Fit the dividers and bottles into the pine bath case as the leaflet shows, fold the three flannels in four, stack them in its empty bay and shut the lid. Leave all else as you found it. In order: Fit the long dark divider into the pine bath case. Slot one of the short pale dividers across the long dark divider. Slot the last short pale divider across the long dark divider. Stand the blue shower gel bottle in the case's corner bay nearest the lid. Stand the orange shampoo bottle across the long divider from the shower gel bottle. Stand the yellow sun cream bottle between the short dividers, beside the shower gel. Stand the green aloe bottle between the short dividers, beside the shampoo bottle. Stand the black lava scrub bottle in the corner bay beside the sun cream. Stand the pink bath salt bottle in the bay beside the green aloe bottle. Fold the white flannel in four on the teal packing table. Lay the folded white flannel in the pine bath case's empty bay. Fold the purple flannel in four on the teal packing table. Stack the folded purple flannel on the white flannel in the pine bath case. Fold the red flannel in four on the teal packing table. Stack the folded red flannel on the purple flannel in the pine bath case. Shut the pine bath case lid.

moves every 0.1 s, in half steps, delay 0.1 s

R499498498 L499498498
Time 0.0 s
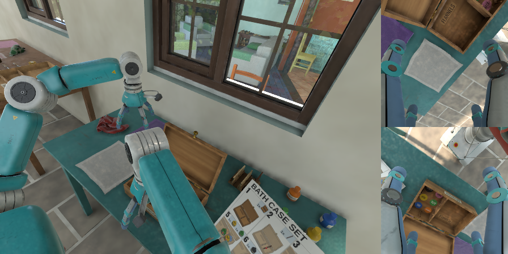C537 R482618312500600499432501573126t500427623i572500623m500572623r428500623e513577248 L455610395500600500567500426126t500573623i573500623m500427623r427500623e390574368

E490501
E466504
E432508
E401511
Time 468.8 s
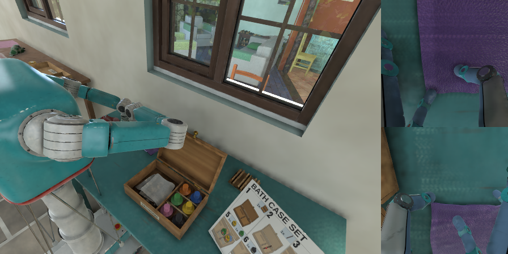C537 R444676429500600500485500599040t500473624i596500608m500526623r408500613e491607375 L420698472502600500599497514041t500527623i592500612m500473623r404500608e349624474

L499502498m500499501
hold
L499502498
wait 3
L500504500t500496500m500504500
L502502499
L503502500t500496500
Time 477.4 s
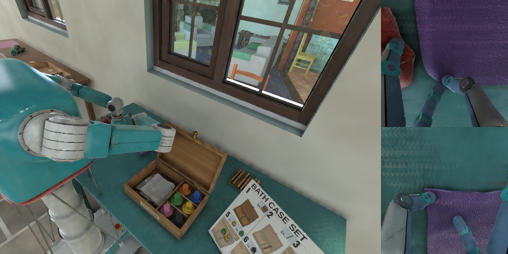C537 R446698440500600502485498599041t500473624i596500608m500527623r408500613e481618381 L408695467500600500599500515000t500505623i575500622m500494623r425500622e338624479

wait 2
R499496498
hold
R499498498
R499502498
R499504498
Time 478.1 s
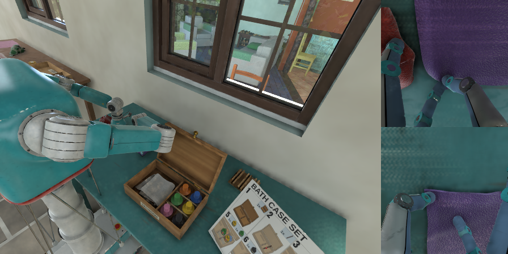C537 R446698440499600502485498599041t500473624i596500608m500527623r408500613e480618381 L408695467500600500599500515000t500505623i575500622m500494623r425500622e338624479

R499504498
R499504498
R499504498
Rt500499499
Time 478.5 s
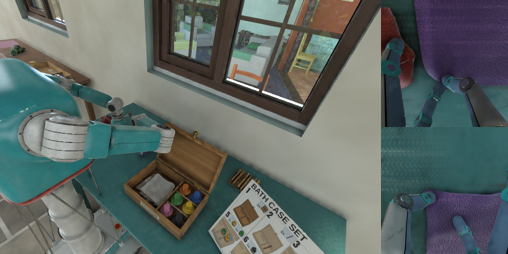C537 R446699440500600502485498599040t500474623i596500608m500527623r408500613e480619381 L408695467500600500599500515000t500505623i575500622m500494623r425500622e338624479

Rt500499500
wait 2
Rt500502501m500497501r495500496
R498502501t500504500m500496500
R498502504m500495500
R499504506t500505500m500494500
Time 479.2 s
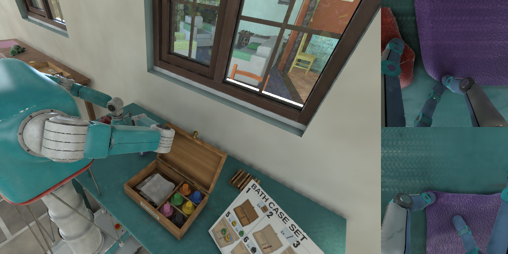C537 R446699441500600502485498599038t500474623i596500608m500526623r406500611e480619381 L408695467500600500599500515000t500505623i575500622m500494623r425500622e338624479

R499502506t500504500
R500502503t500504500m500495500
R500502503t500504500m500495500
R498502504t500504501m500495500
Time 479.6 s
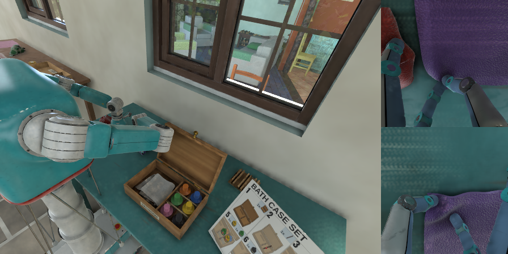C537 R446699442499600502485498599028t500480623i596500608m500520623r404500609e479619382 L408695467500600500599500515000t500505623i575500622m500494623r425500622e338624479

R499502506m500495500
R499502506t500504500m500495500
R498504504t500505500m500495500
R498504504m500495500
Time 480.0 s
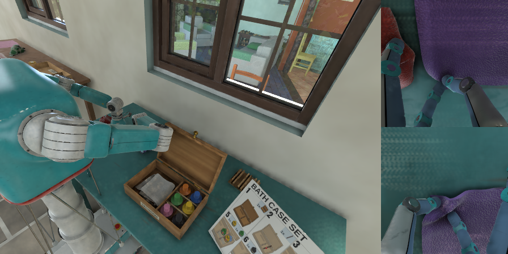C537 R446699443499600502485498599018t500484623i596500608m500515623r404500609e478619383 L408695467500600500599500515000t500505623i575500622m500494623r425500622e338624479

R500502503t500504500m500495500
Rt500504500m500496500
R500502500m500496500
Rt500504500m500495500
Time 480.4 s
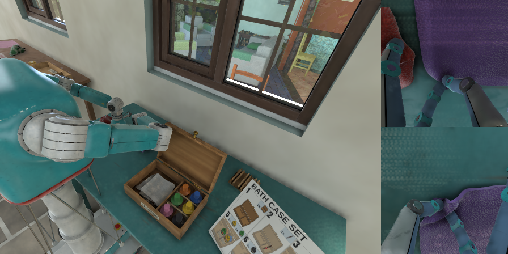C537 R445699444499600502485498599007t500490623i596500608m500510623r404500609e477619383 L408695467500600500599500515000t500505623i575500622m500494623r425500622e338624479

Rt500504500
Rt500501500m500498499
Rt500510494i499500502m500485491r501500501
Rt500518488i497500503m500474481r504500503
Rt500523484i495500504m500468474r506500505
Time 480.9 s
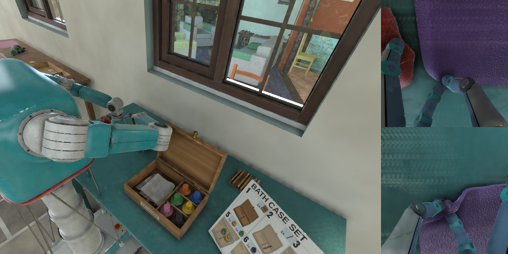C537 R445699444499600502485498599003t500492623i596500609m500508623r404500609e477619383 L408695467500600500599500515000t500505623i575500622m500494623r425500622e338624479

Ri495500504m500469475r506500505
Rt500521485i495500504r505500504
Ri495500504r505500504
Ri494500504r505500504
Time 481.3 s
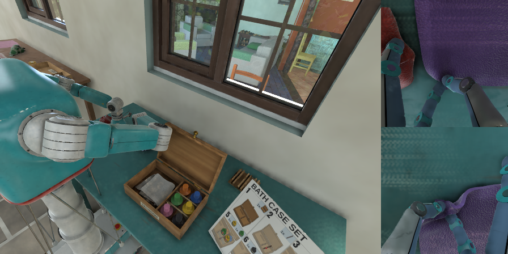C537 R445699444499600502485498599002t500493622i590500613m500508623r411500614e477619383 L408695467500600500599500515000t500505623i575500622m500494623r425500622e338624479

Ri494500504
Ri494500504
Ri494500503
R499500496i494500503 L498496497
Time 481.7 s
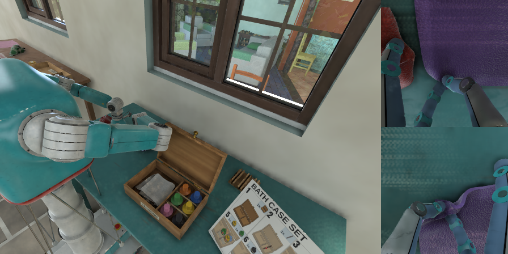C537 R445699445499600502485498599002t500493622i584500618m500508623r415500617e477619383 L408695467500600500599500515000t500505623i575500622m500494623r425500622e338624479

R498496494500502500500i495500503 L496494495498500501500
R496490491498502501500i495500503 L492490493497498502500
R492482489496504501500 L487484489497496502500
R487474485494504502500 L483482483497494502500
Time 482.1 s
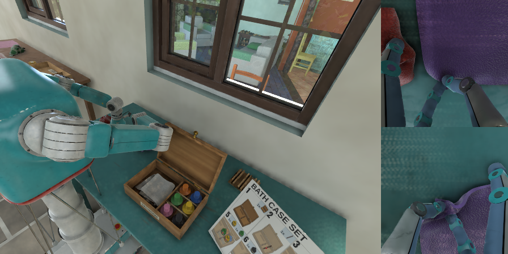C537 R445698443499600501486499599002t500493622i578500621m500508623r415500617e478619383 L407694466499600498599501516000t500505623i575500622m500494623r425500622e338624479

R484470482494506502500i499500500 L479480478495494504500
R482470479492506503500 L477480475494494505500
R479470475492508503500 L477480472495492506500
R477474472492508503500i499500500 L476482471493492508500
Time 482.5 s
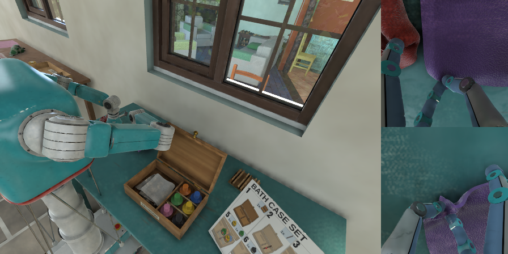C537 R441693439497600496490504599002t500493622i576500622m500508623r415500617e479617383 L402690462496600494598505520000t500505623i575500622m500494623r425500622e335624480

R476480471491508504500 L473484470493492508500
R473484467491508504500 L473486470494492505500
R473484467491508504500 L475486469494492505500
R473484467492508506500 L475486469493492508500
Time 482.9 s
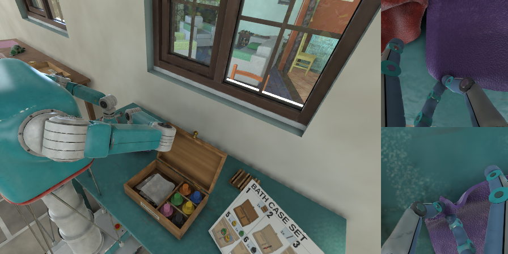C537 R436689433494599490496509599001t500493622i575500622m500507623r415500617e481617381 L397687455492599489596510526000t500505623i575500622m500494623r425500622e332624481

R475484466494508505500 L475484469493492508500
R475484466492508503500 L475484469495492506500
R472486466491508504500 L473486470495492506500
R472486466491508504500m500470476 L475488469494492505500
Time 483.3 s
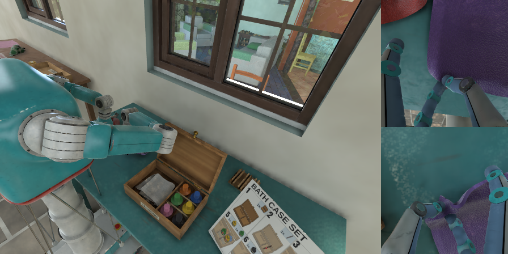C537 R431686426490598485502515599001t500493622i575500622m500507622r415500617e482618380 L391684449488598485594517531000t500504623i575500622m500494623r425500622e330625481

R473486467491508504500 L475488469494494505500
R473488467492506503500e502500496 L475488469495496506500
R472490466494506505500 L475490469495496506500
R472490466494506505500 L475492466494496505500
